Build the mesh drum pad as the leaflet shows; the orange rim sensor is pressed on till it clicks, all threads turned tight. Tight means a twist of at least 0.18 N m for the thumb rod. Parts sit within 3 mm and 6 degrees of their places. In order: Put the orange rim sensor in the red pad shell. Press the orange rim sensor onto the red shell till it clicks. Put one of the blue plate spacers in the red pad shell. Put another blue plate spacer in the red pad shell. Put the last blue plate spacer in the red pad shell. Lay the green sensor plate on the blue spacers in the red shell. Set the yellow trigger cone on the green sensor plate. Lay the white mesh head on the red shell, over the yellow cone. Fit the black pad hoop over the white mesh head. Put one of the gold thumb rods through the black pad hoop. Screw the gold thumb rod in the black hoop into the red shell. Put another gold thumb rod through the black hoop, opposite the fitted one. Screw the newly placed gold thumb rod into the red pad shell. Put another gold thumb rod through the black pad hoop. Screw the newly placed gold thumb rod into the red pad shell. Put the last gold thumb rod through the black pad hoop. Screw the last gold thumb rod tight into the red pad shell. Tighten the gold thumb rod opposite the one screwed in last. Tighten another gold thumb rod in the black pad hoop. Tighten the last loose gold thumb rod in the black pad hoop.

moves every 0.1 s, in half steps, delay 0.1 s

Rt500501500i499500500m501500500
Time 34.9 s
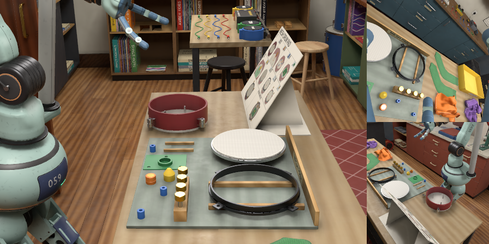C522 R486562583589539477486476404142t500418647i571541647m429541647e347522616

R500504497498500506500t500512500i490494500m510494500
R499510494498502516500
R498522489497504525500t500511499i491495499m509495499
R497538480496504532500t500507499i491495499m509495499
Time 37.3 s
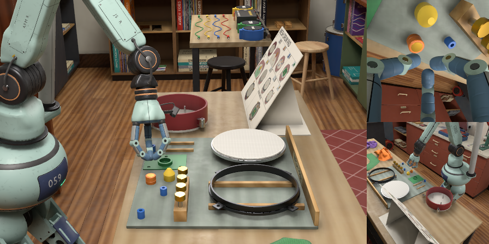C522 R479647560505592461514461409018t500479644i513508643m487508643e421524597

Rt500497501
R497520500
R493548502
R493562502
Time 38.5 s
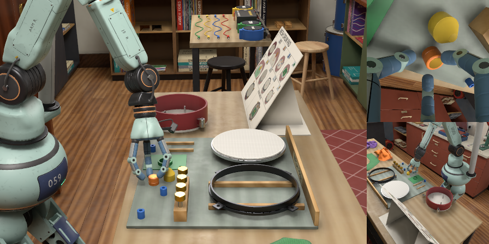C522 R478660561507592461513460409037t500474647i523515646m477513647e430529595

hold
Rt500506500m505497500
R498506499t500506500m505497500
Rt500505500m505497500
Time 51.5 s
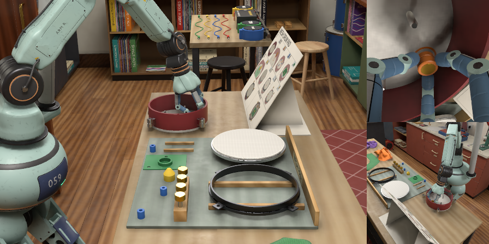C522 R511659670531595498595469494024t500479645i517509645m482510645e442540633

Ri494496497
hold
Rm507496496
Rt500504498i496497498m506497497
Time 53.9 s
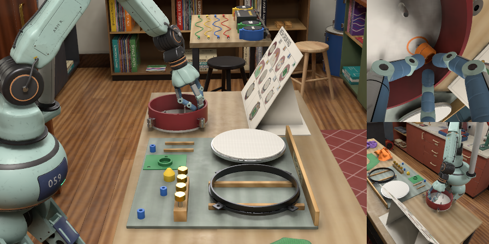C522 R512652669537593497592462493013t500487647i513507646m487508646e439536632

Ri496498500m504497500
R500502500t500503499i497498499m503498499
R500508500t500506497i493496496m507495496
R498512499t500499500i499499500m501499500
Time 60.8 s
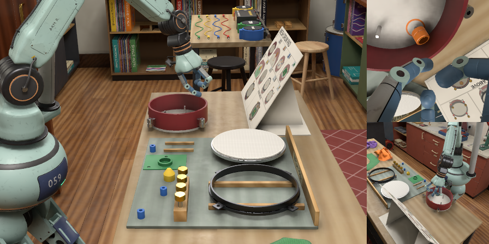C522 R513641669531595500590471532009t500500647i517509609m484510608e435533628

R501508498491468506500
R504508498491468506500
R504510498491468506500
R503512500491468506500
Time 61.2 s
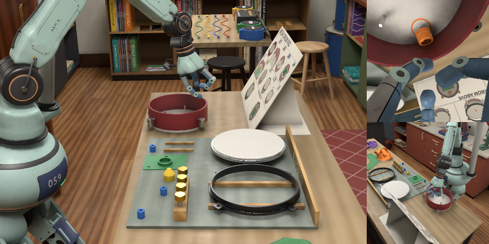C522 R513643669527596500580478555009t500500647i517509609m484510608e437534628

R503514500491468506500
R504524498491466506500
R506530499491468506500
R506530499492474504500
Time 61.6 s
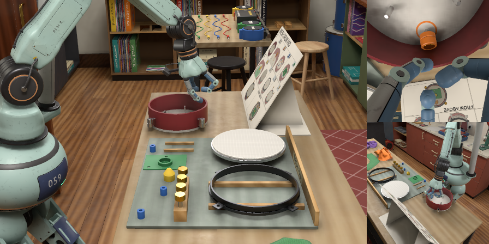C522 R514647668523597499565486575009t500500647i517509609m484510608e440537629

R503524500495482504500
R500512500497490500500
R500504500
R500500500500500500500
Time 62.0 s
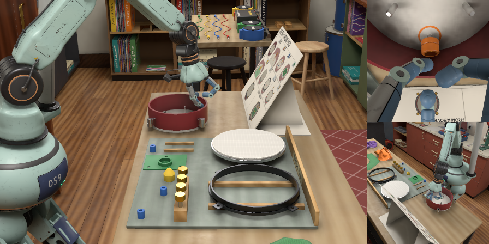C522 R515651668521598498556489582009t500500647i517509609m484510608e443540631

hold
hold
R504508505
R507518508
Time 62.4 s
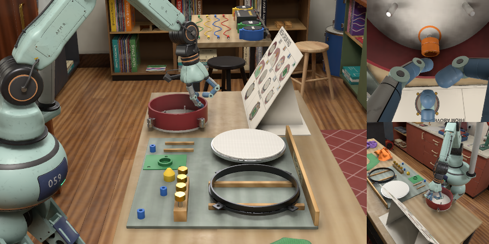C522 R515651668521598498556490582009t500500647i517509609m484510608e443540631

R505520506
R502516504
R500508500
R500502500
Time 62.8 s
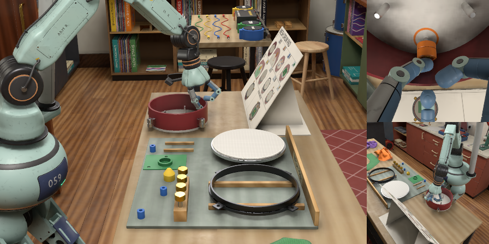C522 R516655670521598498556490582009t500500647i517509609m484510608e445542632

hold
hold
R500502500
hold
R500504500
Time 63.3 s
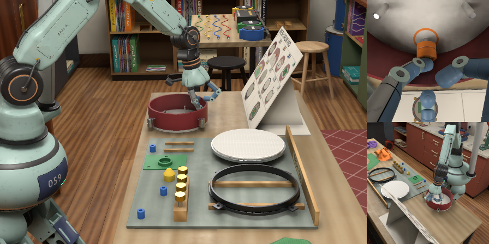C522 R516655670521598498556490582009t500500647i517509609m484510608e445542632

hold
R497502500
R496502499
R493502500
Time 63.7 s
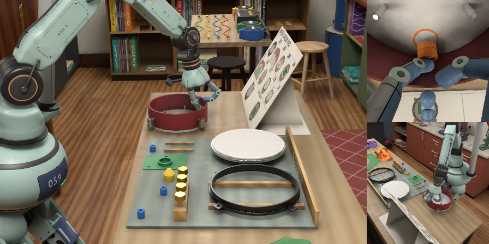C522 R516655670521598498556490582010t500501646i517509609m484510608e445542632

R490502500
R490502500t500497502
R492502501t500497502
R492502501t500497502
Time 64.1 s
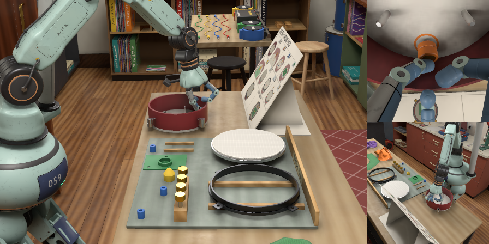C522 R514656670521598498556489582010t500502646i517509609m483510608e445541632

R493502500t500497502
R493502500
Rt500496502
hold
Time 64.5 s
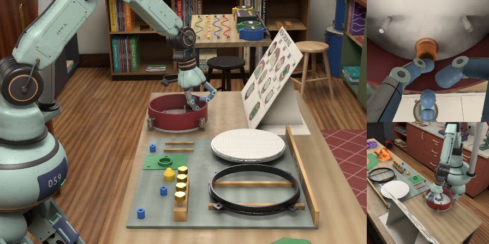C522 R512656670521598498556489582010t500501646i517509609m483510608e444541632

Rt500496502
Rt500496502
R500506500
R500512500
R500514500t500495503
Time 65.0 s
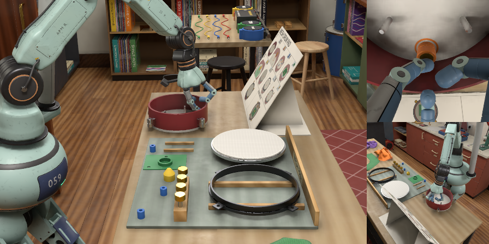C522 R512656670521598498556489582010t500501646i517509609m483510608e444541632

R498516499
R500516500t500492505
R500516500t500490505
R500518500t500489506
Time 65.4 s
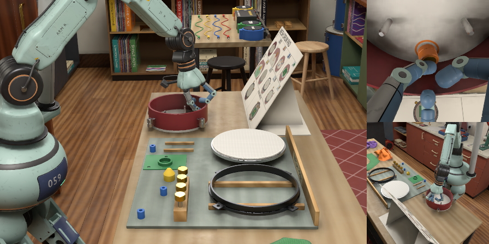C522 R512656670521598499556489582013t500505644i517509609m483510608e444541632

R500520500t500488507
Rt500487507
Rt500485508
Rt500484508
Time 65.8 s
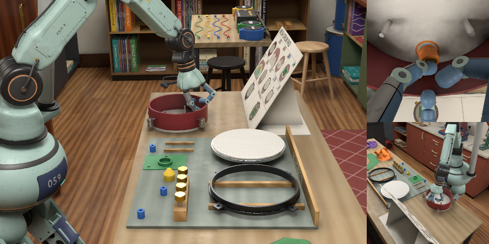C522 R512657670522598499556488582013t500506643i517509609m483510608e444541632

Rt500483509
Rt500483509
Rt500482510
R500512500t500481510
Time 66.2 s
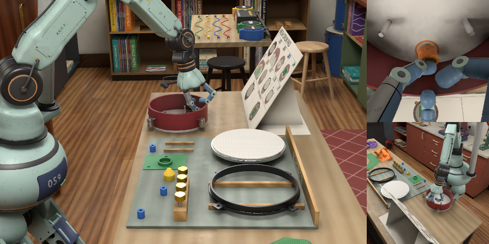C522 R512657670522598499556488582013t500505643i517509609m483510608e444541632

R500508500t500480510
R498506499t500480510
R497502498
R497496498t500482508
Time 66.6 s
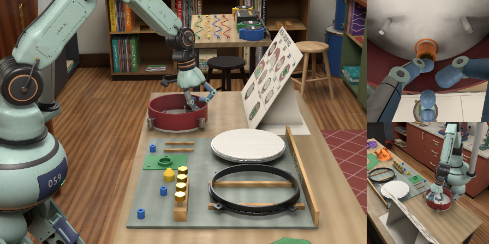C522 R512655670522598499556489582009t500500647i517509609m483510608e444541632

R500488497499502502500t500484507
R501482498500516503500t500486505
R500476500503528502500t500493503
R502480501506534502500t500509497
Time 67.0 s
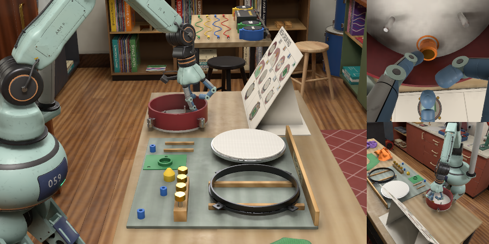C522 R512652669520598498563489577020t500483654i517509609m483510608e443539631

R502490501506534502500t500514495
R502496501505534504500t500513494
R502498501505534504500t500508495
R500498500506534502500t500505497
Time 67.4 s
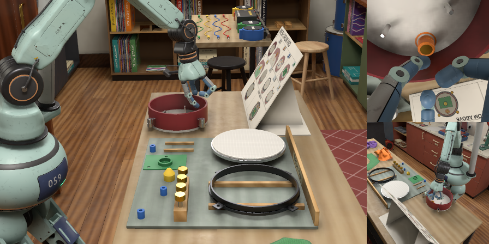C522 R512650670518598497580488558012t500496649i517509609m483510608e442539631

R500498500506534502500
R500498500506534502500
R500500500505534504500
R500498500505534504500
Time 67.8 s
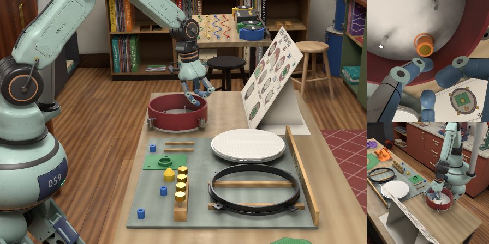C522 R512649670515599497593487536009t500500647i517509609m483510608e443540631

R502498501506534502500
R500498500506534502500
R500498500506534502500
R500498500506534502500
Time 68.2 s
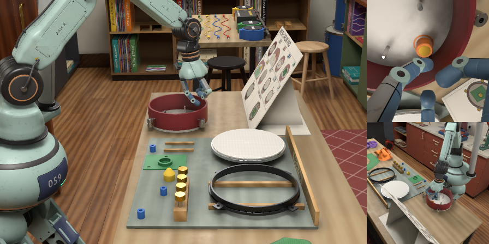C522 R512649670513599498599488510009t500500647i517509609m483510608e443540631

R500500500503530502500
R500500500502518501500
hold
hold
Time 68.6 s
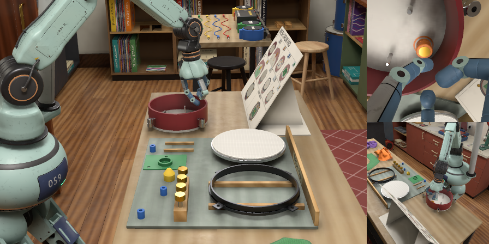C522 R512649670511599498599489492009t500500647i517509609m483510608e444540631

R500500500500500500500t500495501i497499501m503498501
hold
Rt500495501
Rt500495501i497498501m503498501
Rt500495501
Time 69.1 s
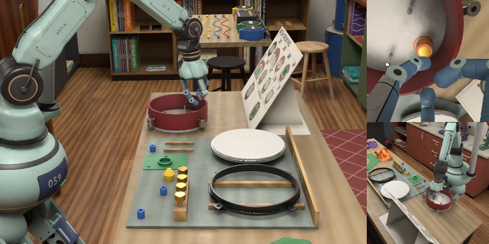C522 R512649670511599498599489492009t500495648i514509609m486508609e444540631

Rt500495501i497498501m503498501
Rt500495501i497498501m503498501
Rt500496501
Ri497498501m503499501
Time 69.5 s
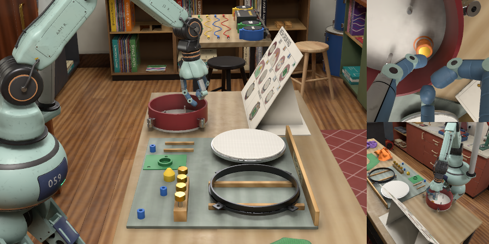C522 R512649670511599498599489492008t500490649i511507611m489506610e444540631

Rt500499500i497498501m503499501
Rm503499501
Ri497498501m503498501
R500498500t500512498i507504496m493504497
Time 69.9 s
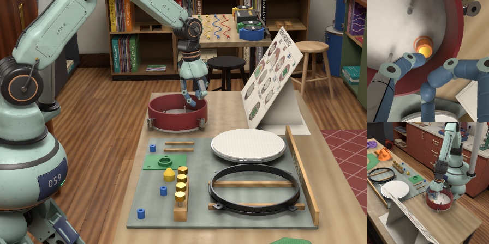C522 R512649670511599498599489492005t500487649i509504613m492505612e444540631

R500492500t500511498i506504497
R500486500i505504497
R500484500t500505498i504503498m496503499
R500486500
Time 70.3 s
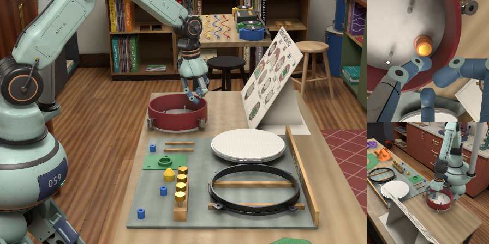C522 R512647670511599498599489492007t500498647i514508610m485508609e443540631

R500492500
Rm499500500
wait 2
Rt500496502i501501504m499500504
Rt500476507i509505521m492505521
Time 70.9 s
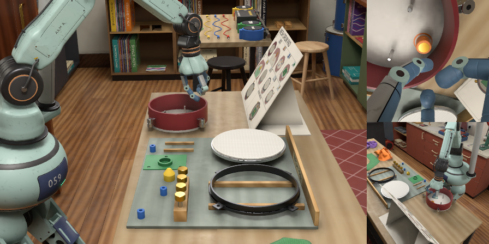C522 R512645670511599498599489492009t500500646i516509608m484509609e442539631

Rt500452508i529517537m471517536
Rt500434502i544525535m457525534
Rt500442494i546526518m454527518
Rt500461492
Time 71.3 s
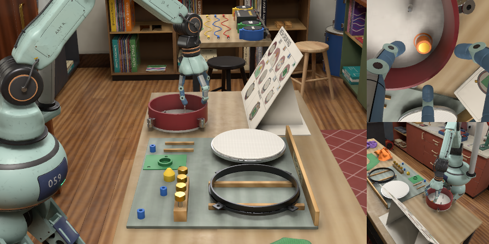C522 R512645670511599498599489492095t500445654i549528647m452528647e442539631

Rt500482494i515508498m485509498
hold
hold
Rt500505499i495498500m504497500
Rt500506500i495498500
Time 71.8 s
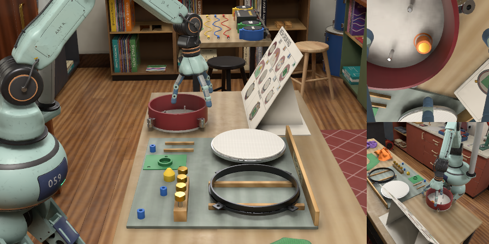C522 R512645670511599498599489492142t500418647i571541646m430541646e442539631

Ri496498500m504497500
Rt500504500i496498500m504498500
Ri496498500m504498500
Rt500503500i496498500m504498500
Rt500503500i496498500m504498500
Rt500503500i496498500m504498500
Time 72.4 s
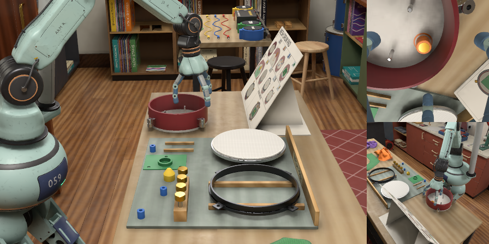C522 R512645670511599498599489492128t500427647i562536647m439535647e442539631

Rt500503500i497498500m504498500
Rt500503500i497498500m504498500
Rt500503500i496498500m504498500
Rt500503500i496498500m504498500
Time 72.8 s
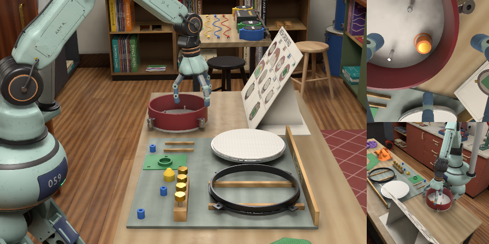C522 R512645670511599498599489492119t500431647i558534647m443533647e442539631

Rt500503500i496498500m504498500
Rt500503500i496498500m504497500
Rt500503500i496497500m504497500
Rt500499500i496497500m504497500
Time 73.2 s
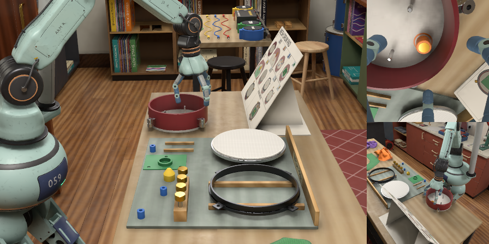C522 R512645670511599498599489492108t500435647i553531647m448530647e442539631

Ri496497500m504498500
Ri496498500m504498500
Ri496498500m504498500
Ri496498500m504498500
Ri496498500m504498500
Ri496497500m504498500
Ri496497500m504497500
Ri496497500m504497500
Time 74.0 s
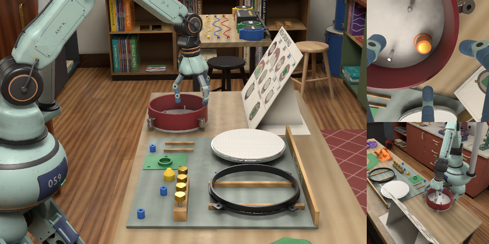C522 R512645670511599498599489492098t500433647i545526647m456526647e442539631

Ri496498500m504497500
Ri496498500m504498500
Ri496498500m505498500
Ri496498500m505498500
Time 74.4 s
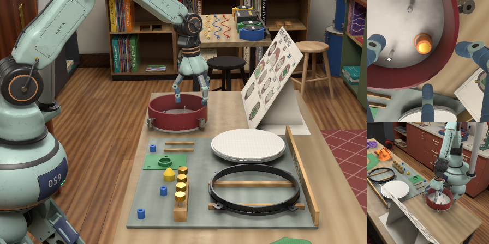C522 R512645670511599498599489492091t500433647i541524647m460523647e442539631

Ri496498500m504498500
Ri496498500m504497500
Ri496497500m504497500
Ri496497500m504497500
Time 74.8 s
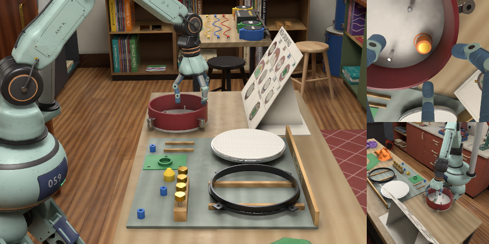C522 R512645670511599498599489492084t500433647i537521647m465521647e442539631

Ri495497500m505497500
Ri495498500m505498500
Ri495498500m505498500
Ri495497500m505497500
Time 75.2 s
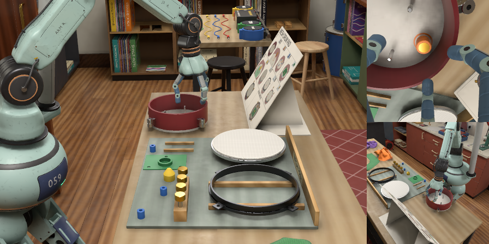C522 R512645670511599498599489492076t500433647i532518647m470517647e442539631

Ri495497500m504497500
Ri495497500m504497500
Ri495497500m505497500
Ri495497500
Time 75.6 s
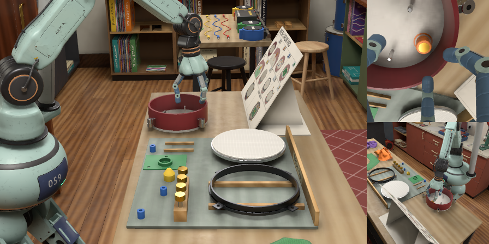C522 R512645670511599498599489492068t500433647i526515647m475514647e442539631

Ri495497500m505497500
Ri495497500m505497500
Ri495497500m505497500
Ri495497500m505497500
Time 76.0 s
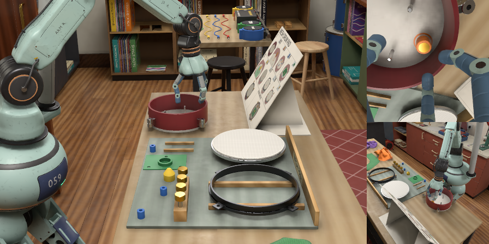C522 R512645670511599498599489492060t500433647i521512647m480511647e442539631

Ri495497500m505497500
Ri495497500m505497500
Ri495497500m505497500
Ri495497500m505497500
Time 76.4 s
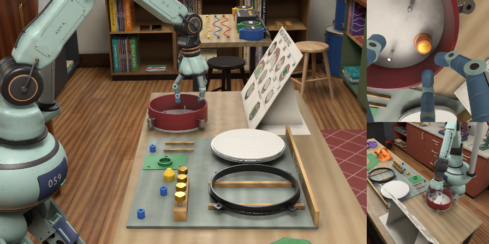C522 R512645670511599498599489492051t500433647i515509647m486508647e442539631

Ri495497500m504498500
Rt500511500i496498498m504498498
Rt500512500i497499500m502499500
Rt500511500i499499500
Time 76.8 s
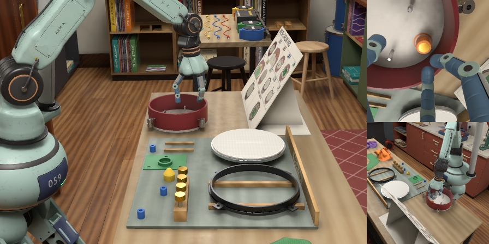C522 R512645670511599498599489492042t500435647i510506647m490505647e442539631

Rt500507500
Rt500505500
Rt500505500
Rt500504500
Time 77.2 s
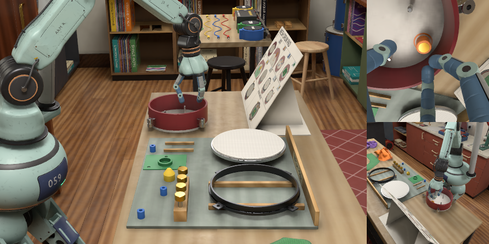C522 R512645670511599498599489492032t500447647i509505647m491505647e442539631

Rt500505500
Rt500505500
R500504500t500505500
R500510500t500505500
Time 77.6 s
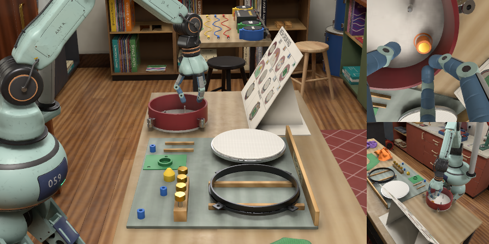C522 R512645670511599498599489492029t500453647i509505647m491505647e442539631

R501514498t500505500
R501516498501500498500t500506500
R498516499t500506500
R498516499t500506500
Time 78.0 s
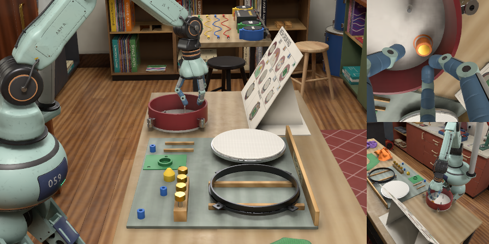C522 R512648670511599498599488492025t500459647i509505647m491505647e443540631

R500516500t500506500
R500516500503500500500t500506500
R500514500t500506500
R500512500500500500500t500506500
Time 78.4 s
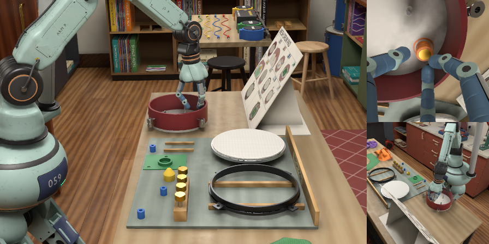C522 R512652670512599499599488492020t500466647i509505647m491505647e444541631

R500510500t500506500
R500506500t500506500
Rt500506500
R500500500t500506500
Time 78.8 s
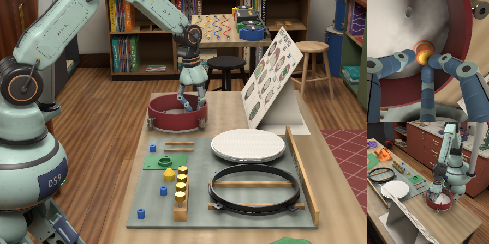C522 R512654670512599499599488492015t500474647i509505647m491505647e445542632

Rt500506500
Rt500506500
Rt500506500
Rt500506500
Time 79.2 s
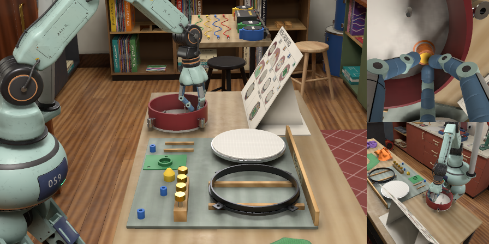C522 R512654670512599499599488492010t500481647i509505647m491505647e445542632

Rt500506500
Rt500503499i498499499m502499499
R500502500t500506497i493496496m507496496
R500504500t500502500i500501500m500500499
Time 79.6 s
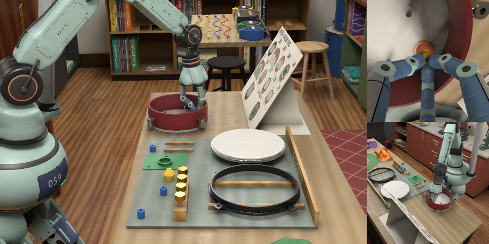C522 R512654670512599499599488492005t500488647i509505647m492505647e445542632

Ri501501500m498501500
Rt500500501i502502501m498502501
hold
hold
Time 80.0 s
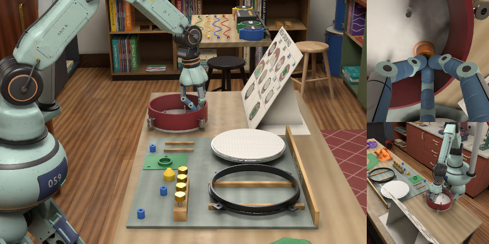C522 R512654670512599499599488492004t500490647i509505646m491505647e445542632

hold
R500506500
R500512500
R500514500
R500516500
R500520500
